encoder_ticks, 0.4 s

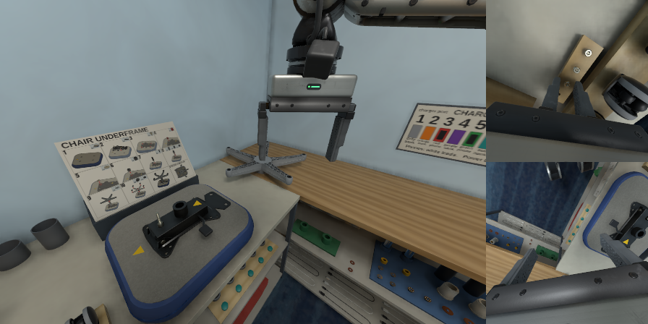R joints 134 25 -103 90 -50 98 -117, 395 -84 432, 0 0 -100, 0 100 0, 110. L joints 55 113 -101 106 -88 45 -31, 166 555 40, 0 0 -100, -38 -93 0, 24. Torso joints 385. Base. Head 2 27. Camera 131 3 547, 89 3 -46, 3 -100 0
3577,2331,879,3069,1476,3158,716,110,2675,3333,902,3259,1045,2563,1697,24,385,0,0,2048,2068,2357

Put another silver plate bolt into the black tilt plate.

3577,2331,879,3069,1476,3158,716,110,2674,3330,898,3256,1044,2559,1698,24,385,0,0,2048,2068,2357
